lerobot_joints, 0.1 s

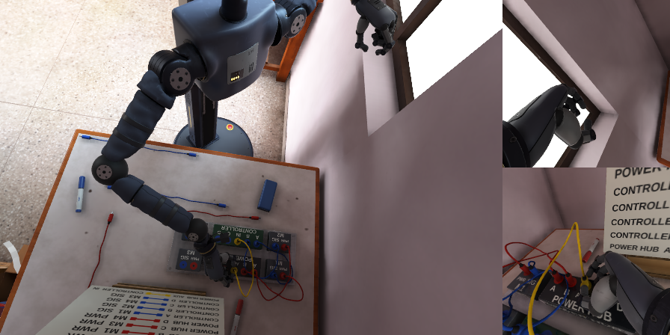R joints 27 62 -47 92 19 -30 113, 619 -379 51, 50 49 -71, 71 -71 1, 9, tips 19 30 106, 18 63 108, 7 45 65, -10 42 57, -22 42 51. L joints 13 124 44 136 93 -66 72, 386 212 537, 50 0 -87, -87 0 -50, 12, tips 17 -28 106, 17 -66 108, 6 -43 74, -10 -40 66, -21 -39 60. Torso joints 719. Base. Camera 552 -450 1044, -19 34 -92, 62 77 16
{"right_j1.pos": 27.3, "right_j2.pos": 61.8, "right_j3.pos": -47.4, "right_j4.pos": 91.9, "right_j5.pos": 19.5, "right_j6.pos": -30.1, "right_j7.pos": 113.2, "right_grip.pos": 10, "right_thumb_x.pos": 18.6, "right_thumb_y.pos": 29.8, "right_thumb_z.pos": 106.4, "right_index_x.pos": 17.9, "right_index_y.pos": 63.2, "right_index_z.pos": 107.7, "right_middle_x.pos": 6.7, "right_middle_y.pos": 44.8, "right_middle_z.pos": 64.7, "right_ring_x.pos": -10.0, "right_ring_y.pos": 42.4, "right_ring_z.pos": 56.6, "right_little_x.pos": -22.0, "right_little_y.pos": 41.5, "right_little_z.pos": 51.2, "left_j1.pos": 12.6, "left_j2.pos": 124.2, "left_j3.pos": 44.1, "left_j4.pos": 136.1, "left_j5.pos": 93.0, "left_j6.pos": -65.9, "left_j7.pos": 71.8, "left_grip.pos": 13, "left_thumb_x.pos": 17.1, "left_thumb_y.pos": -27.8, "left_thumb_z.pos": 106.0, "left_index_x.pos": 17.3, "left_index_y.pos": -66.3, "left_index_z.pos": 108.1, "left_middle_x.pos": 6.1, "left_middle_y.pos": -43.4, "left_middle_z.pos": 74.5, "left_ring_x.pos": -10.0, "left_ring_y.pos": -40.3, "left_ring_z.pos": 66.2, "left_little_x.pos": -21.5, "left_little_y.pos": -39.2, "left_little_z.pos": 59.6, "t1.pos": 718.8, "forward.pos": 0.0, "left.pos": 0.0, "turn_left.pos": 0.0}

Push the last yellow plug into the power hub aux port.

{"right_j1.pos": 27.6, "right_j2.pos": 61.9, "right_j3.pos": -47.3, "right_j4.pos": 92.4, "right_j5.pos": 19.8, "right_j6.pos": -30.6, "right_j7.pos": 113.1, "right_grip.pos": 9, "right_thumb_x.pos": 18.5, "right_thumb_y.pos": 29.5, "right_thumb_z.pos": 106.3, "right_index_x.pos": 17.9, "right_index_y.pos": 63.3, "right_index_z.pos": 107.7, "right_middle_x.pos": 6.2, "right_middle_y.pos": 43.8, "right_middle_z.pos": 72.2, "right_ring_x.pos": -10.0, "right_ring_y.pos": 39.9, "right_ring_z.pos": 61.3, "right_little_x.pos": -21.4, "right_little_y.pos": 39.4, "right_little_z.pos": 56.5, "left_j1.pos": 12.6, "left_j2.pos": 124.1, "left_j3.pos": 44.1, "left_j4.pos": 136.2, "left_j5.pos": 93.0, "left_j6.pos": -65.9, "left_j7.pos": 71.8, "left_grip.pos": 13, "left_thumb_x.pos": 17.1, "left_thumb_y.pos": -27.7, "left_thumb_z.pos": 106.1, "left_index_x.pos": 17.0, "left_index_y.pos": -66.3, "left_index_z.pos": 108.1, "left_middle_x.pos": 6.0, "left_middle_y.pos": -43.1, "left_middle_z.pos": 74.4, "left_ring_x.pos": -10.1, "left_ring_y.pos": -40.2, "left_ring_z.pos": 66.6, "left_little_x.pos": -21.0, "left_little_y.pos": -39.0, "left_little_z.pos": 60.3, "t1.pos": 718.9, "forward.pos": -0.1, "left.pos": 0.0, "turn_left.pos": 0.0}
